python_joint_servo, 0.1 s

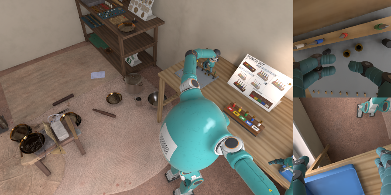R joints 121 120 -97 131 -71 93 124, 278 -402 239, 0 0 -100, 0 100 0, 126, tips 0 -75 146, 12 74 147, -12 74 147. L joints 73 84 -81 63 -90 71 -90, 471 641 60, -1 25 -97, 2 -97 -25, 21, tips 0 20 130, 12 -19 131, -12 -19 130. Torso joints 472. Base. Camera -531 -545 1306, 22 63 -75, 95 -32 0
right.servo_j([2.104, 2.097, -1.695, 2.294, -1.235, 1.618, 2.173])
right.gripper.move(0.126)
right.move_thumb(0.000, -0.075, 0.146)
right.move_index(0.012, 0.074, 0.147)
right.move_middle(-0.012, 0.074, 0.147)
left.servo_j([1.273, 1.461, -1.406, 1.097, -1.565, 1.245, -1.578])
left.gripper.move(0.021)
left.move_thumb(0.000, 0.020, 0.130)
left.move_index(0.012, -0.019, 0.131)
left.move_middle(-0.012, -0.019, 0.130)
torso.move(0.472)
base.move(0.000, 0.000, 0.000)

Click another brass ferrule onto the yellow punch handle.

left.servo_j([1.259, 1.450, -1.409, 1.093, -1.571, 1.224, -1.572])
left.move_thumb(0.000, 0.019, 0.130)
